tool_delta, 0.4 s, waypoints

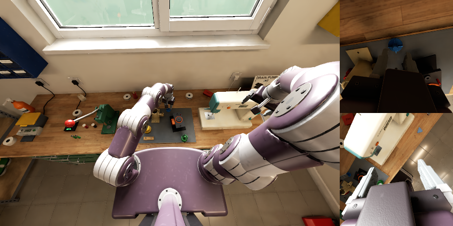R 402 442 300, 21 95 24, 75 1 -66, 94. L -11 809 551, 0 100 0, 94 0 -33, 38. Base. Camera 883, 0 86 52, 100 0 0

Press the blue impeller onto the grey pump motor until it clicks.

R500500500500500500500 L503496534500500500500 B500500500
